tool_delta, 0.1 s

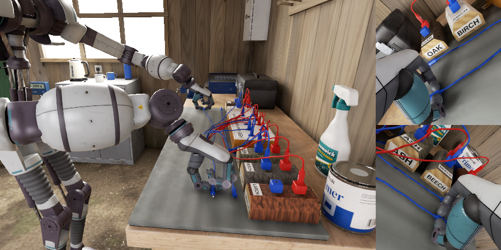R 66 362 500, 4 99 -15, 99 -6 -15, 0, tips 24 45 132, 27 71 135, 9 54 87. L 95 362 1301, 6 99 14, -99 7 -9, 0, tips 24 -44 133, 28 -71 135, 9 -54 87. Base. Camera 377, 0 33 94, 100 0 0

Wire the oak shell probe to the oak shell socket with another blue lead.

R501501488500500500500t501502499i500498499m500500501 L498498487500500500500t501498499i500503499m500500502 B500500500
